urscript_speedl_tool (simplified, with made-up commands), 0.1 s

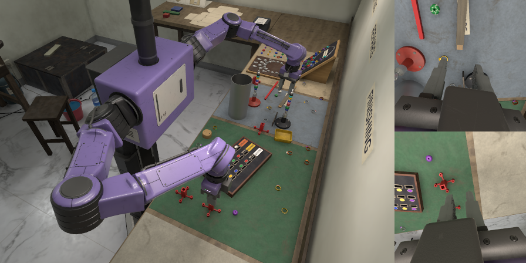R 47 730 438, 0 100 0, -47 0 -88, 21. L 452 812 1122, -2 100 -1, 74 1 -68, 45. Base. Camera 930, -1 70 71, 100 1 0

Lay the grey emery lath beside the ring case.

right: speedl(in_tool([0.003, 0.007, 0.160, 0.00, 0.00, 0.00]), a=5)
right: rq_move(198)
left: speedl(in_tool([0.079, -0.015, 0.094, 0.02, -0.02, -0.27]), a=5)
left: rq_move(133)
set_base([0.000, 0.000, 0.00])
